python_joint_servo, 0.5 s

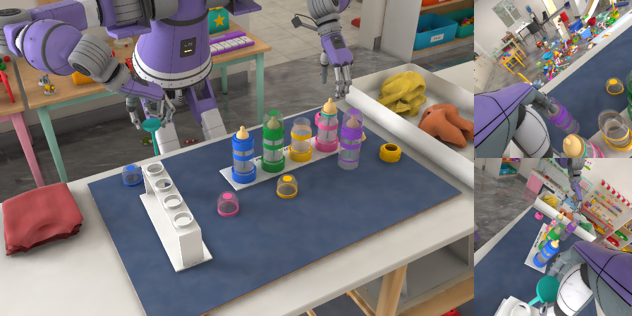R joints 130 76 -101 107 124 -68 -57, 434 -262 251, 1 0 -100, 14 99 0, 39, tips 15 18 124, 24 73 125, 6 72 125, -10 41 57. L joints 113 77 -87 130 60 -65 53, 464 251 220, -1 -1 -100, -99 11 1, 71, tips 15 -4 124, 24 -90 126, 6 -89 125, -10 -40 66. Torso joints 421. Base. Camera 1401 -518 841, -73 36 -58, 47 88 -4
right.servo_j([2.267, 1.321, -1.765, 1.860, 2.157, -1.191, -0.998])
right.gripper.move(0.039)
right.move_thumb(0.015, 0.018, 0.124)
right.move_index(0.024, 0.073, 0.125)
right.move_middle(0.006, 0.072, 0.125)
right.move_ring(-0.010, 0.041, 0.057)
left.servo_j([1.969, 1.345, -1.523, 2.264, 1.054, -1.137, 0.926])
left.gripper.move(0.071)
left.move_thumb(0.015, -0.004, 0.124)
left.move_index(0.024, -0.090, 0.126)
left.move_middle(0.006, -0.089, 0.125)
left.move_ring(-0.010, -0.040, 0.066)
torso.move(0.421)
base.move(0.000, 0.000, 0.000)

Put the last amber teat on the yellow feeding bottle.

right.servo_j([2.344, 0.973, -1.730, 1.847, 2.247, -1.182, -0.895])
right.gripper.move(0.025)
right.move_thumb(0.015, 0.032, 0.121)
right.move_index(0.023, 0.067, 0.124)
right.move_middle(0.006, 0.066, 0.123)
right.move_ring(-0.011, 0.043, 0.056)
left.servo_j([1.766, 1.429, -1.641, 2.128, 0.742, -0.971, 1.180])
left.move_index(0.024, -0.091, 0.126)
left.move_ring(-0.010, -0.040, 0.065)
torso.move(0.420)
